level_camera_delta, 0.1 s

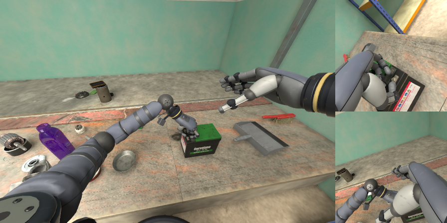R 143 140 259, -75 57 35, 34 -13 93, 96, tips 15 -12 123, 21 106 124, 4 106 125, -13 107 122, -28 104 102. L 105 464 390, 12 99 1, -92 11 37, 8, tips 17 -30 106, 18 -64 107, 6 -44 74, -10 -40 66, -21 -39 60. Camera 939, 0 61 80, 100 0 0

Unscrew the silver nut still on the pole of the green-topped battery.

R500500500 L500505501500500500501t500500500i500500500m500500500r500500499l501500500
